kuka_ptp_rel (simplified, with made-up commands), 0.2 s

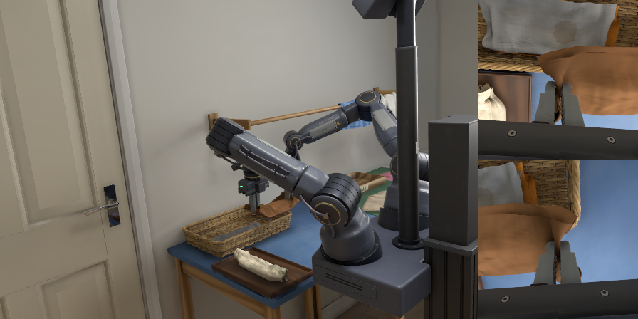R joints 17 50 47 94 117 -63 -126, 526 -101 150, 15 6 -99, 0 -100 -6, 5. L joints 14 52 47 92 118 -63 -124, 527 78 150, 14 -8 -99, -1 -100 8, 7. Torso joints 525. Base. Camera -573 1027 631, 76 -62 -20, -64 -76 -9

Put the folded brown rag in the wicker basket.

R: PTP_REL {A1 0.02, A2 -0.03, A3 0.01, A4 0.05, A5 0.00, A6 0.02, A7 0.01}
R: GRIP(3.2)
L: PTP_REL {A1 -0.19, A2 0.01, A3 -0.12, A4 -0.10, A5 0.01, A6 -0.32, A7 0.02}
L: GRIP(4.6)
SET_base({forward 14.2, left 15.4, turn_left 0.02})
